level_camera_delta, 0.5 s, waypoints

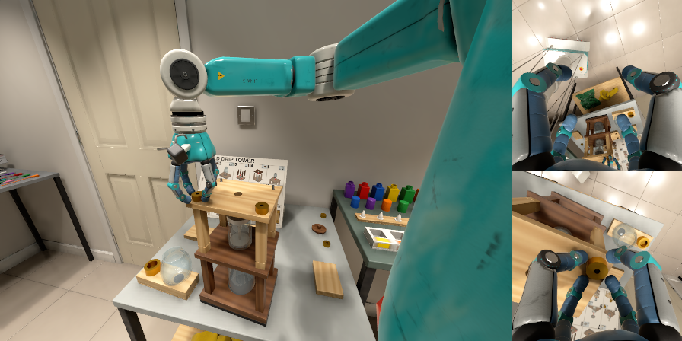R -121 166 319, -1 100 0, -79 -1 62, 34, tips 0 -23 123, 24 0 123, 0 24 123, -23 0 123. L -383 -42 -189, 0 100 0, -98 0 -18, 77, tips 0 45 123, 45 0 123, 0 -46 123, -46 0 123. Base. Head -50 20. Camera 485, 0 34 94, 100 0 0

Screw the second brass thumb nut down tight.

R500500500500414500499t500501500i500500500m500500500r500500500 L500500500500500500501t500500500i500500500m500499500r500500500 B500500500
